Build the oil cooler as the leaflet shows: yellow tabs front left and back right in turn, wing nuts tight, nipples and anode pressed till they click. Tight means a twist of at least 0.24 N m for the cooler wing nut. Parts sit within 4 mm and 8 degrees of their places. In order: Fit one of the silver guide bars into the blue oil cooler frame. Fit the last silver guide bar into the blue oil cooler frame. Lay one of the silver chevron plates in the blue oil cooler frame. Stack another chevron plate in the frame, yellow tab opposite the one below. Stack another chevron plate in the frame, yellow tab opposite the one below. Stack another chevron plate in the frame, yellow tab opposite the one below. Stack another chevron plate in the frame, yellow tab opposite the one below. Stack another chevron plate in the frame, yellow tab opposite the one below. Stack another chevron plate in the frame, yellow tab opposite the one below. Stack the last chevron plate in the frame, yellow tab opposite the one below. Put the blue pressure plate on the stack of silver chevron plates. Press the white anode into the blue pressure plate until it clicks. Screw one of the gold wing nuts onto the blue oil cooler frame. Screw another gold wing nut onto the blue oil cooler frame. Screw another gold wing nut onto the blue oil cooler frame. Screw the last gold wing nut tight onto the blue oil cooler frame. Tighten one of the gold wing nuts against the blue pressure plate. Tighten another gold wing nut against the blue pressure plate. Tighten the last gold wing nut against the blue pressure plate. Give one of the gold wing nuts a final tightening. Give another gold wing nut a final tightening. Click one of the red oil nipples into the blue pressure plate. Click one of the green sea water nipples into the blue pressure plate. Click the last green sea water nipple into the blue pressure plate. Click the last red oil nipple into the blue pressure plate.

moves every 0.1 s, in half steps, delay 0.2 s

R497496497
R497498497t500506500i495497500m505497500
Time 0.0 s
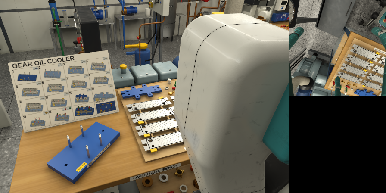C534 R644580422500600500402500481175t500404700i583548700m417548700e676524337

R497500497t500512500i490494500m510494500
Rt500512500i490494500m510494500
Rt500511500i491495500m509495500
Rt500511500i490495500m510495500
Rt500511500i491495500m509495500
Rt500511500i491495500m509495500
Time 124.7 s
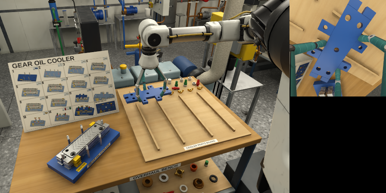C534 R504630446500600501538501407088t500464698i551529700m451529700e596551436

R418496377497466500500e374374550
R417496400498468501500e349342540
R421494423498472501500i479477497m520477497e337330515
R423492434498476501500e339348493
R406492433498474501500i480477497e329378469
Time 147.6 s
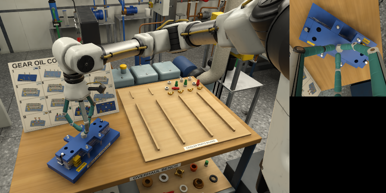C534 R447628392499600498451498413017t500486698i513508699m488508699e530557430

R603498604500480500500
R605498604500478500500
R605496604502476499500t500499500
R605496604502476499500
R604496606502474499500
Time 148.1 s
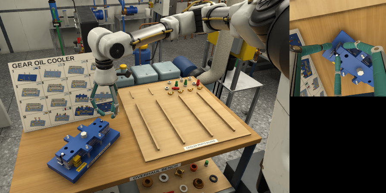C534 R465628412499600498463498407033t500478699i520511699m480512699e553543442

R605496607500474500500
R604496606500474500500
R605496604500474500500e574410491
R605498604502474499500e563424487
R605496607502474499500e558432484
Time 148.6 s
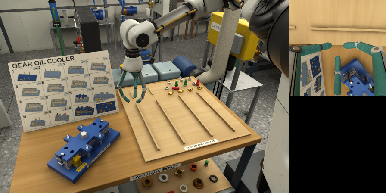C534 R489627437499600499482499402033t500477699i520511699m480512699e575521445

R605496607502476499500e549442483
R605496607501476502500
R604498606501476502500
R605500604503476500500
R603512601502478499500
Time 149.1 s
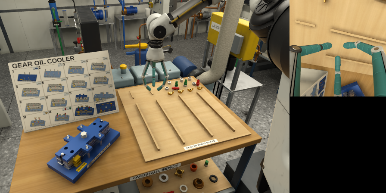C534 R514627464499600499503499400033t500477699i520511699m480512699e588505441

R596526597502480499500
R573550574502484499500
R548566548503486500500
R523566520
R509552508
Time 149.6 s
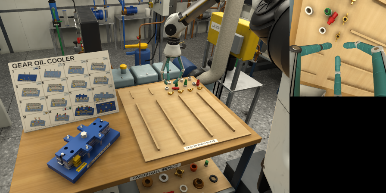C534 R534632484500600499518499402033t500477699i520511699m480512699e592501439

R503530497
R502512496
R500502494500500500500
hold
hold
